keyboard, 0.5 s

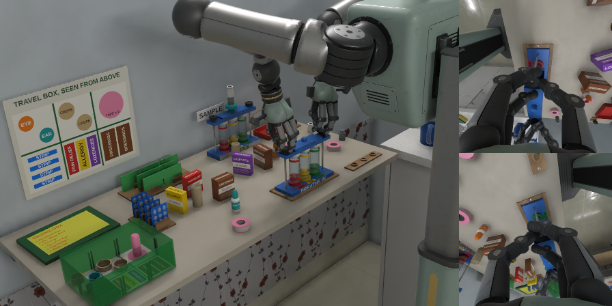R 236 697 1633, -9 98 -16, 48 -10 -87, 19, tips 0 -9 142, 23 -3 140, 0 28 148, -23 -2 140. L 112 696 1518, 18 98 1, -58 9 81, 21, tips 0 14 144, 23 1 142, 0 -24 149, -23 -1 143. Base. Camera 1759, -3 42 91, 100 6 0

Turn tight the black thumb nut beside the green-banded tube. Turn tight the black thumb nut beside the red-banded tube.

R> a1 q4 x15 middle 0 -1 -1 ring 0 -1 1 L> d1 r1 s1 x15 thumb 0 1 1 index 0 -2 1 middle 0 2 -1
